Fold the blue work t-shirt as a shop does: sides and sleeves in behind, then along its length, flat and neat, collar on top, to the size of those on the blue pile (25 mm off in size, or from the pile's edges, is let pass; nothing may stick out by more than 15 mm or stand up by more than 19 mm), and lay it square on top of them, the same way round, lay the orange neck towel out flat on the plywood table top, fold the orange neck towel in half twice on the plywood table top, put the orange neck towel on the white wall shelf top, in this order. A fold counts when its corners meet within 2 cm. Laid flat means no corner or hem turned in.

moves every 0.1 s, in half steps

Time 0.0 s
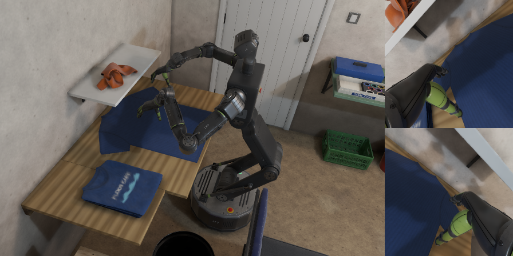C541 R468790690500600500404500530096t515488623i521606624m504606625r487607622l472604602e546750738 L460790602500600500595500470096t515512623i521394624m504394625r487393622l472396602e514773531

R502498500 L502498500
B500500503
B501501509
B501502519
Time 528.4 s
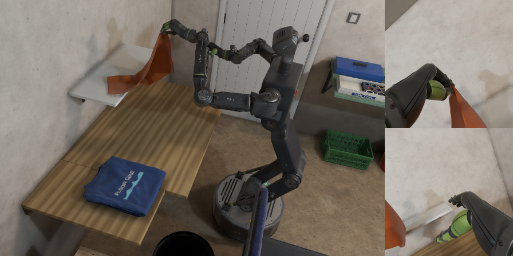C541 R528728685407527474464457583095t514492624i521601626m504602625r487602622l472601604e628737738 L477681646423554535549584477000t514458624i522448626m503451626r487453622l473451609e529725564

R506512462492500503500 L531524526498510496500
R506510466492498503500 L530522523498508496500
R505512468492498503500 L528522521498508496500
R505508472494498503500 L524516519498506498500
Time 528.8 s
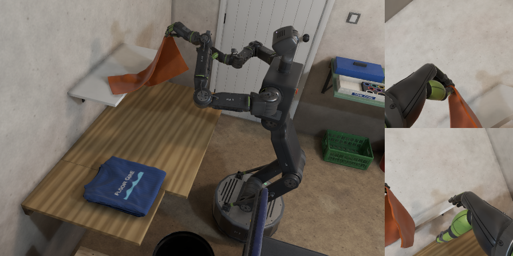C541 R529731678407523472464461585095t514492624i521601626m504602625r487602622l472601604e622740735 L483686651427557539550582473000t514458624i522448626m503451626r487453622l473451609e529728566

R505506476494500503500 L520512516498506498500
R504504480496500504500 L517508512
R504504484498500502500 L513506507
L508504503500502500500
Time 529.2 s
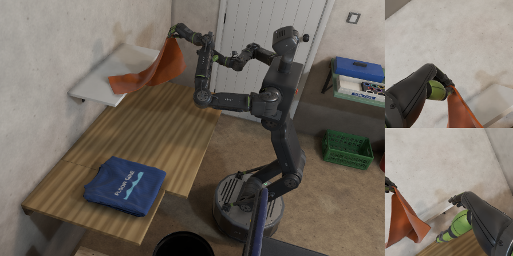C541 R530732675407521471465463586095t514492624i521601626m504602625r487602622l472601604e619743733 L486688654429557540550582472000t514458624i522448626m503451626r487453622l473451609e529730568

L504500498
hold
hold
hold
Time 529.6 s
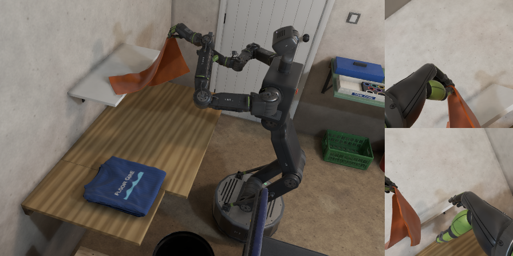C541 R530732675407521471465463586095t514492624i521601626m504602625r487602622l472601604e619743733 L486688654429557541550582471000t514458624i522448626m503451626r487453622l473451609e529730568

hold
hold
hold
hold
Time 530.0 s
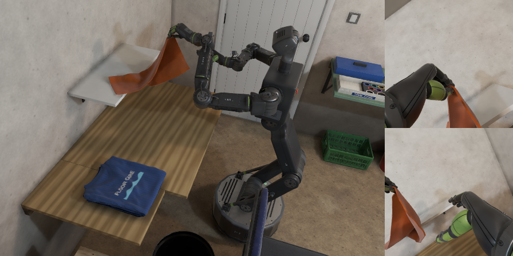C541 R530732675407521471465463586095t514492624i521601626m504602625r487602622l472601604e619743733 L486688654429557541550582471000t514458624i522448626m503451626r487453622l473451609e529730568

hold
hold
hold
hold
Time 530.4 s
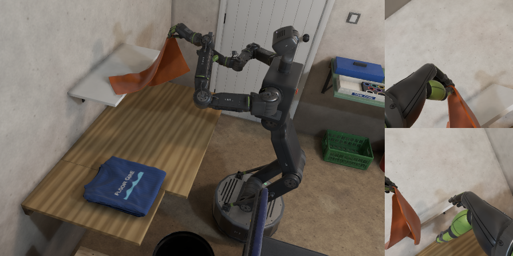C541 R530732675407521471465463586095t514492624i521601626m504602625r487602622l472601604e619743733 L486688654429557541550582471000t514458624i522448626m503451626r487453622l473451609e529730568

hold
hold
hold
hold
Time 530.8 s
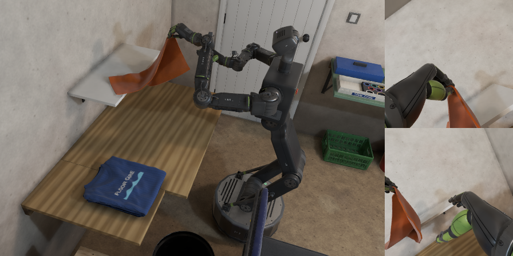C541 R530732675407521471465463586095t514492624i521601626m504602625r487602622l472601604e619743733 L486688654429557541550582471000t514458624i522448626m503451626r487453622l473451609e529730568

hold
hold
hold
hold
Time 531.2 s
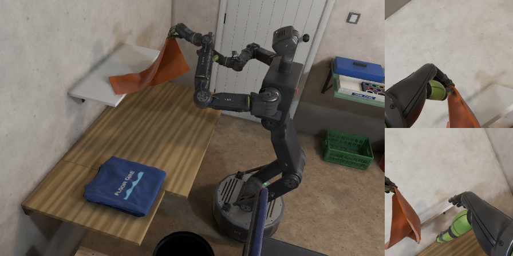C541 R530732675407521471465463586095t514492624i521601626m504602625r487602622l472601604e619743733 L486688654429557541550582471000t514458624i522448626m503451626r487453622l473451609e529730568

hold
hold
R501498492498500500500
R498500484498502500500
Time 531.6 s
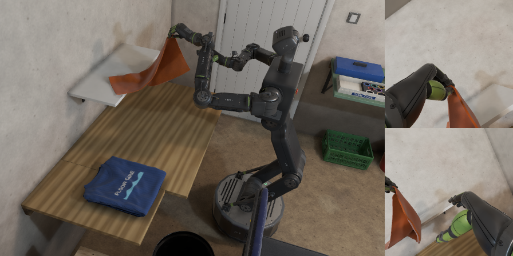C541 R529732674407521471465464587095t514492624i521601626m504602625r487602622l472601604e618744733 L486688654429557541550582471000t514458624i522448626m503451626r487453622l473451609e529730568

R493502475498504500500e464502482
R492504467496504500500
R490504461496506500500
R486506458496508500500
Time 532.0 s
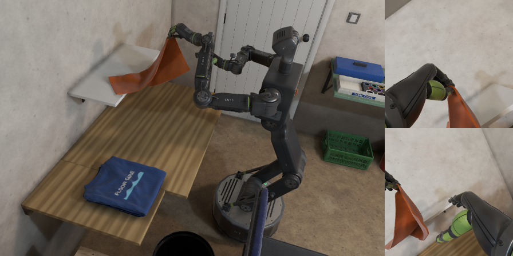C541 R527733667405520474469466589095t514492624i521601626m504602625r487602622l472601604e609745727 L486688654429557541550582471000t514458624i522448626m503451626r487453622l473451609e529730568

R484508458494508497500
R486506460494506497500
R486504464496508500500e461534453
R484504466496508500500e467546448
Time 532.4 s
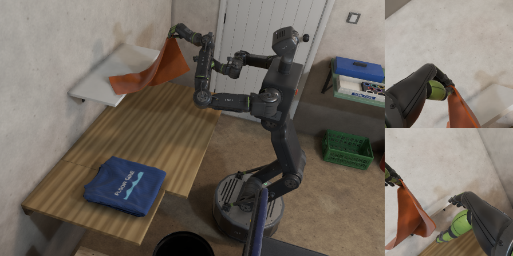C541 R523735659404521479473470592095t514492624i521601626m504602625r487602622l472601604e599751718 L486688654429557541550582471000t514458624i522448626m503451626r487453622l473451609e529730568

R483504468494508499500e471542449
R485502472494506499500e473524453
R481504476496504500500
R476502479
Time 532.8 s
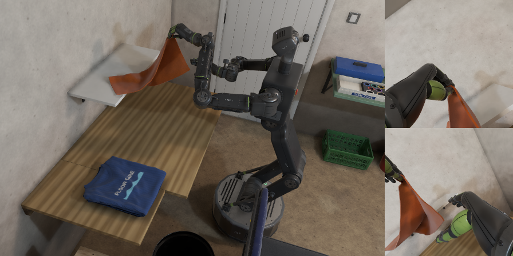C541 R518736654404521482477473594095t514492624i521601626m504602625r487602622l472601604e593757708 L486688654429557541550582471000t514458624i522448626m503451626r487453622l473451609e529730568

R470500483
R467500488
R467500492
R472500495e491492491
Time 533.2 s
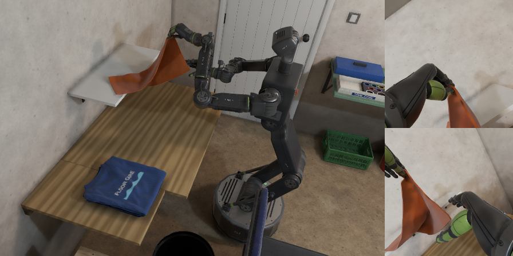C541 R510737651404521482477474594095t514492624i521601626m504602625r487602622l472601604e590757704 L486688654429557541550582471000t514458624i522448626m503451626r487453622l473451609e529730568

R478500496
R486498498
R494498499
hold
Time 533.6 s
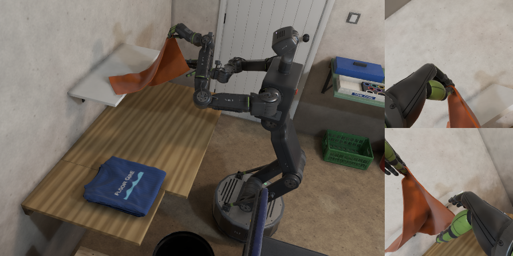C541 R507737651404521482477473594095t514492624i521601626m504602625r487602622l472601604e589756703 L486688654429557541550582471000t514458624i522448626m503451626r487453622l473451609e529730568

hold
hold
hold
hold
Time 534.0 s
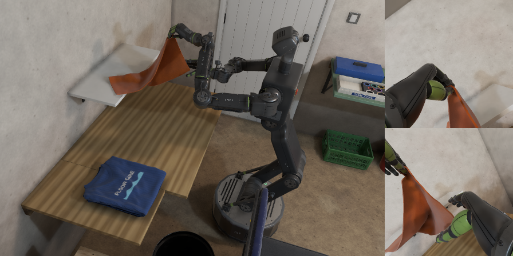C541 R507737651404521482477473594095t514492624i521601626m504602625r487602622l472601604e589756703 L486688654429557541550582471000t514458624i522448626m503451626r487453622l473451609e529730568

R504498502
hold
hold
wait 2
Rt501506501i500497500m500494501r500495500l500499500
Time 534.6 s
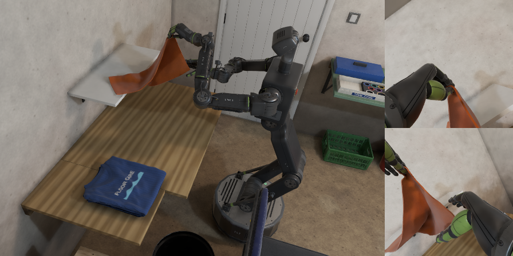C541 R507737651404521482477473594094t514492624i521601626m504602625r487602622l472601604e589756703 L486688654429557541550582471000t514458624i522448626m503451626r487453622l473451609e529730568

hold
Rt500505500i500497499r500495500l500501500
Rt500503500i500497500m500496500r500495500l500497502
Rt500503500i500496500m500496500r500495500l500486505
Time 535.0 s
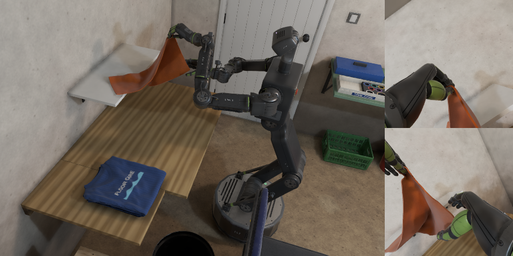C541 R507737651404521482477473594082t515499625i521596626m504595626r487595622l472599605e589756703 L486688654429557541550582471000t514458624i522448626m503451626r487453622l473451609e529730568

Rt500503500i500495500m500496500r500495500l500499501
Rt500503500m500496500r500495500l500499501
Rt500503500i500496500m500495500r500495500l500492501
Rt500503500i500496500m500495500r500495500l501497501
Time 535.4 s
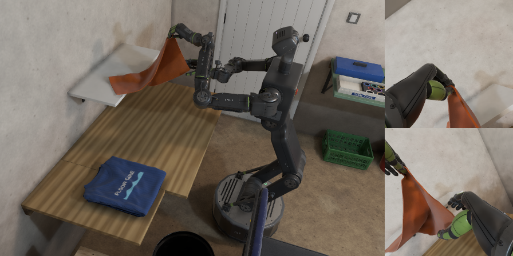C541 R507737651404521482477473594072t515503625i521591626m504589626r487589622l472589609e589756703 L486688654429557541550582471000t514458624i522448626m503451626r487453622l473451609e529730568

Rt500503500i500495500m500495500r500495500l500497501
Ri500496500m500495500r500495500l500493501
Rt500503500i500496500m500495500r500495500l500491501
Ri500495500m500495500r500495500
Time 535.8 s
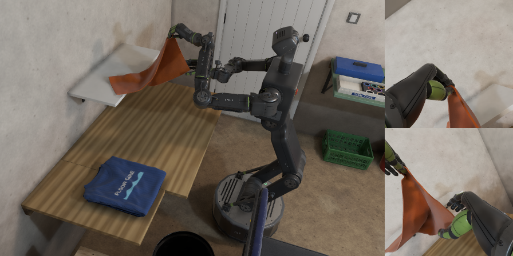C541 R507737651404521482477473594064t515506625i521585625m504583626r487583622l472582609e589756703 L486688654429557541550582471000t514458624i522448626m503451626r487453622l473451609e529730568

Rt500503500m500495500r500495500l500496500
Rt500503500i500495500m500494500r500495500l500495500
Rt500503500i500495500m500494500r500495500l500495500
Rt500504500i500495500m500494500r500495500l500495500
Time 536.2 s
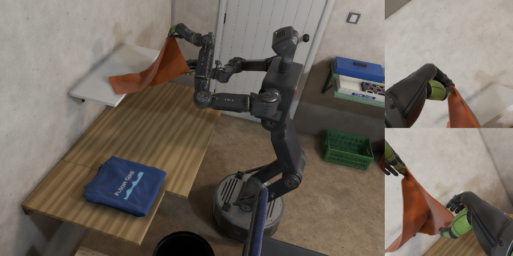C541 R507737651404521482477473594054t515509625i521579625m504576626r487576622l472577609e589756703 L486688654429557541550582471000t514458624i522448626m503451626r487453622l473451609e529730568

Rt500504500i500495500m500494500r500495500l500495500
Rt500504500i500495500m500494500r500495500l500495500
Rt500505500i500495500m500494500r500495500l500495500
Rt500505500i500495500m500494500r500495500l500495500
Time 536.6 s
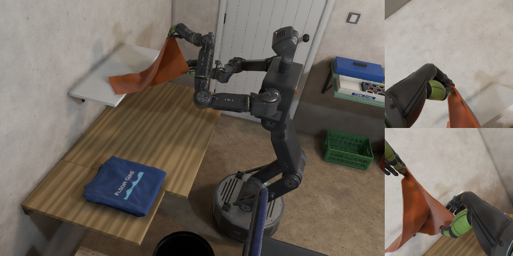C541 R507737651404521482477473594042t515514625i521573625m504569626r487570622l472571609e589756703 L486688654429557541550582471000t514458624i522448626m503451626r487453622l473451609e529730568

Rt500506500i500495500m500494500r500495500l500495500
Rt500506500i500495500m500494500r500495500l500495500
Rt500506500i500494500m500494500r500495500l500495500
Rt500507500i500494500m500494500r500495500l501494500
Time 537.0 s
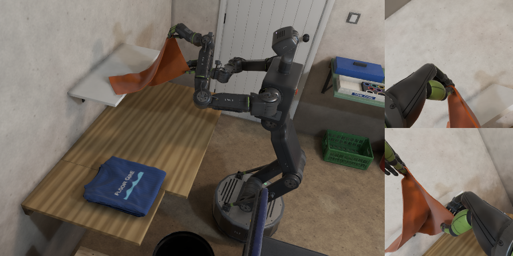C541 R507737651404521482477473594028t515521625i521566626m504561626r487564622l472565609e589756703 L486688654429557541550582471000t514458624i522448626m503451626r487453622l473451609e529730568

Rt500507500i500494500m500494500r500495500l501494500
Rt500507500i500494500m500494500r500495500l500495500
Rt500507500i500494500m500494500r500495500l500495500
Rt500507500i500494500m500494500r500495500l500495500
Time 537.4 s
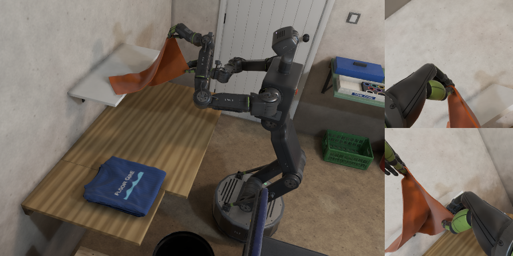C541 R507737651404521482477473594012t515530625i521559626m504554626r487558622l472558609e589756703 L486688654429557541550582471000t514458624i522448626m503451626r487453622l473451609e529730568

Rt500507499i500494499m500493499r500495500l500495500
Rt500507499i500494499m500493499r500494500l500495500
Rt499506500i500494500r500494500l500494500
Rr500494500
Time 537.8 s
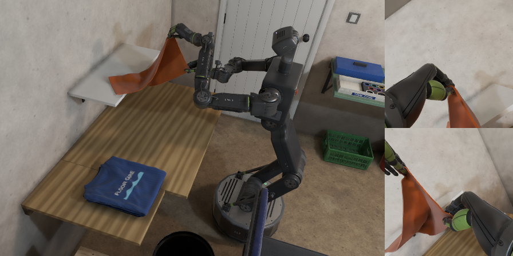C541 R507737651404521482477473594000t515535625i521553626m503548626r487551622l472551610e589756703 L486688654429557541550582471000t514458624i522448626m503451626r487453622l473451609e529730568

Rt500506500i500495500r500495500
Rt500508499i500494498
Rt500509499
Rt501522493i499489496m501494497l500499500
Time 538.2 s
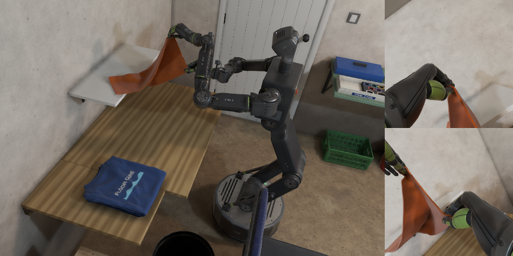C541 R507737651404521482477473594000t516536626i521551626m503548626r487547622l472549609e589756703 L486688654429557541550582471000t514458624i522448626m503451626r487453622l473451609e529730568

Rt504538482i498480491m502490494
Rt506549469i497473485m502486491
Rt506548470
hold
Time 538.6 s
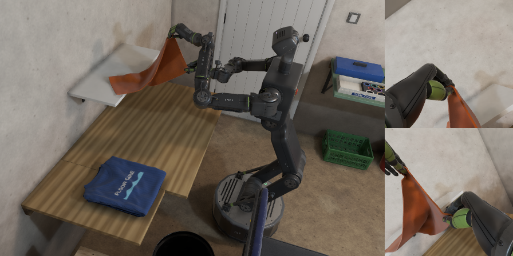C541 R507737651404521482477473594000t516539625i521550626m504548626r487547622l472549609e589756703 L486688654429557541550582471000t514458624i522448626m503451626r487453622l473451609e529730568

Ri497473486
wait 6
R505494507504500498500 L506496501
R507492513506500499500 L506494499
R506488521508500499500 L508492499
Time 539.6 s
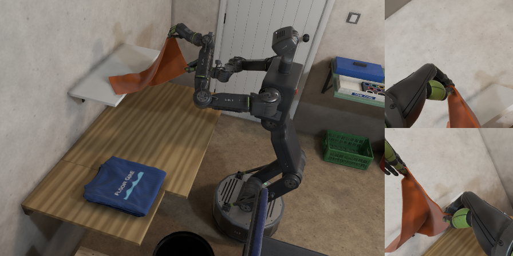C541 R508736653404522483477471593000t516540625i521550626m504547625r487547622l472549609e589755704 L486688654429557541550582471000t514458624i522448626m503451626r487453622l473451609e529730568

R507486525508498497500 L508490499
R509484527511498495500 L508490501
R509482531513498495500e515476532 L508490501500502498500
R508480537515498496500e518472536 L510488499
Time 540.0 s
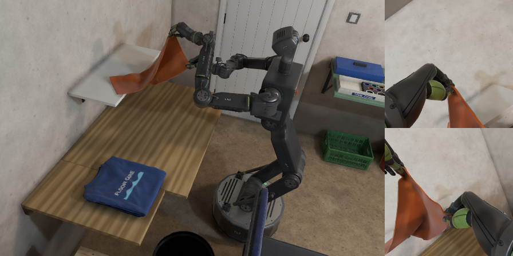C541 R509734658405526483474465590000t516540625i521550626m504547625r487547622l472549609e592752710 L487687654429558541550582471000t514458624i522448626m503451626r487453622l473451609e529729568

R508478539517498494500e522472539 L510488497
R507474543519498494500e524472537 L512488499498502500500
R509472547519498494500e528470537 L512486499
R509470549521498492500e532468540 L512486499
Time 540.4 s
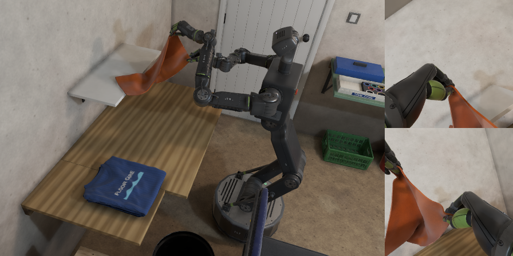C541 R510729668406532486471454584000t516540625i521550626m504547625r487547622l472549609e598745719 L489684653430559541550581470000t514458624i522448626m503451626r487453622l473451609e529727568

R507470549521498492500e532464538 L512486499500502500500
R505470547521498492500 L512488499
R505468547523498492500 L512488499500502498500
R503466547523498492500 L512490499
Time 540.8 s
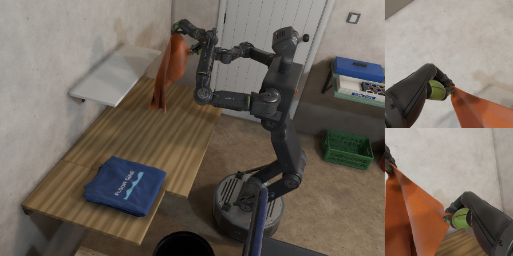C541 R511723679409540491467443575000t516540625i521550626m504547625r487547622l472549609e605738726 L491682654431559542550581469000t514458624i522448626m503451626r487453622l473451609e529725569

R503468545521498492500 L512490499500502500500
R501468542521498492500 L512492501498502500500
R502466540523498492500e528464519 L510492501
R500466540523496490500t506544472 L510494499500502500500e500492498
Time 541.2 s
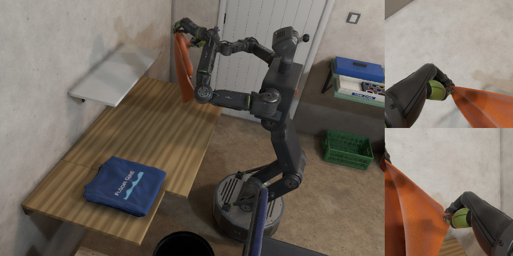C541 R511717689411546496462433564000t516541625i521550626m504547625r487547622l472549609e612731731 L493681654432560542551580468000t514458624i522448626m503451626r487453622l473451609e529724570

R500468538521496490500 L510496499500502498500
R498466536519496490500 L510496501500504498500
R496468538517494490500 L510496503
R496466538515494490500 L510496505498504500500
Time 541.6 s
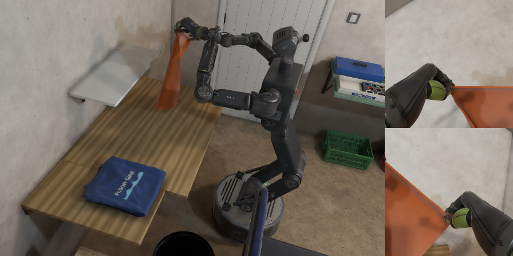C541 R510711697415553500455428553000t516541625i521550626m504547625r487547622l472549609e618725734 L495681655433560544551580467000t514457624i522448626m503451626r487453622l473451609e529723570

R494464538515494490500 L511498507498504500500
R494464538515492488500 L513498509500504498500
R492464535515492488500 L513498511500504498500
R490464535515494490500 L513496513498504498500
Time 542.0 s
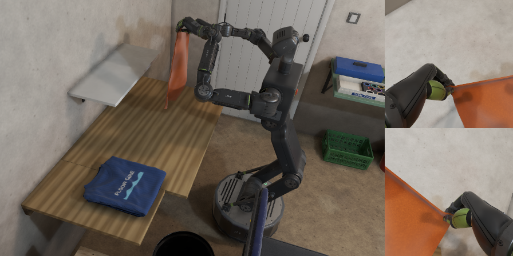C541 R509703706420560502446427542000t516541625i521550626m504547625r487547622l472549609e622719735 L497681658435562545551579465000t514457624i522448626m503451626r487453622l473451609e530723572

R488464535515494490500e504464496 L514496516498504500500
R488462535515494488500 L514498518500504500500
R488462533515494488500 L514500518500504498500
R487464529513492487500 L514502520500504498500
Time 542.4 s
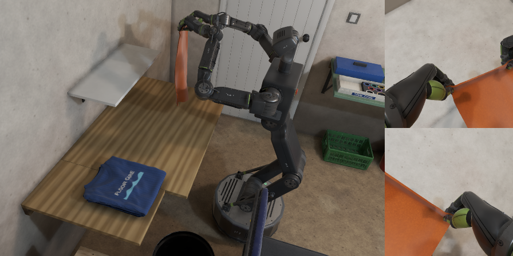C541 R506696714425566505438428531000t516541625i522550626m504547625r487547622l472549609e622711734 L500681663437563547550578463000t514457624i522448626m503451626r487453622l473451609e530722575

R485464529513494489500 L512500519500504500500
R485466525513494491500m502487493 L512500517498504500500
R486468519513494491500 L512500515498504498500
R490470517511496493500 L511500513
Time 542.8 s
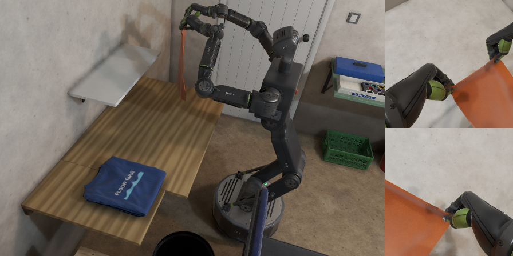C541 R503689720430571508432430521000t516541624i522551626m503547625r487547622l472549609e620706732 L502682668439564548550577461000t514457624i522448626m503451626r487453622l473451609e531721578

R490474515511496493500 L511500513500502500500
R491478513509496493500 L509500511500504500500
R491480509507496495500 L507500509
R493482505506498497500 L505500507
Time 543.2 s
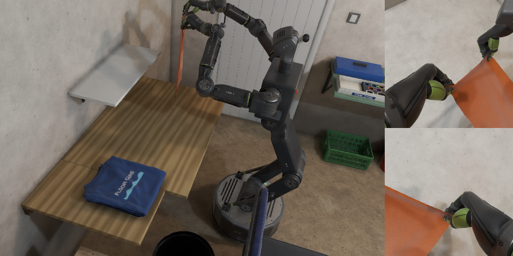C541 R500684723433574510428433515000t516541624i522551626m503547625r487547622l472549609e617702729 L504683671441564549550577460000t514457624i522448626m503451626r487453622l473451609e532721581

R496486504506498499500 L506500505
R500490502
L504498496
hold
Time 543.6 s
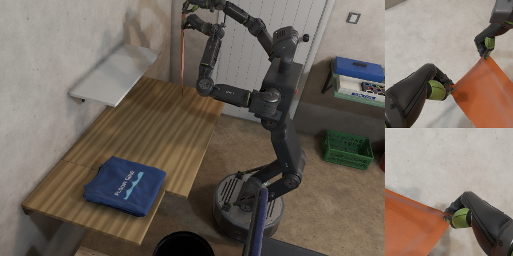C541 R500683725434574511427433512000t516541624i522551626m503547625r487547622l472549609e616701728 L504683672441564549550577460000t514457624i522448626m503451626r487453622l473451609e532721582

L502498496500502500500
hold
L501498494
hold
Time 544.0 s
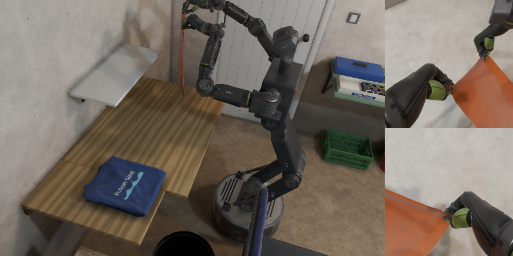C541 R500683725434574511427433512000t516541624i522551626m503547625r487547622l472549609e616701728 L504683672441564549549577459000t514457624i522448626m503451626r487453622l473451609e532721582

hold
hold
hold
hold
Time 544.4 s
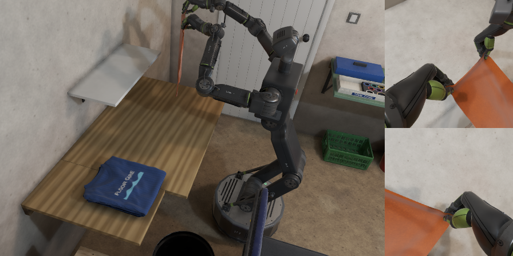C541 R500683724434574511427433512000t516541624i522551626m503547625r487547622l472549609e616701728 L504683672441564549549577459000t514457624i522448626m503451626r487453622l473451609e532722582

hold
hold
hold
hold
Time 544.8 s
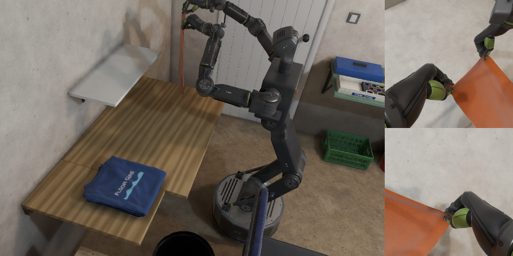C541 R500683725434574511427433512000t516541624i522551626m503547625r487547622l472549609e616701728 L504683672441564549549577459000t514457624i522448626m503451626r487453622l473451609e532722582

hold
hold
hold
hold
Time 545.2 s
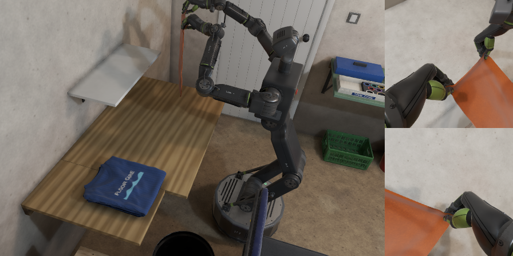C541 R500683725434574511427433512000t516541624i522551626m503547625r487547622l472549609e616701728 L504683672441564549549577459000t514457624i522448626m503451626r487453622l473451609e532721582

hold
hold
hold
hold
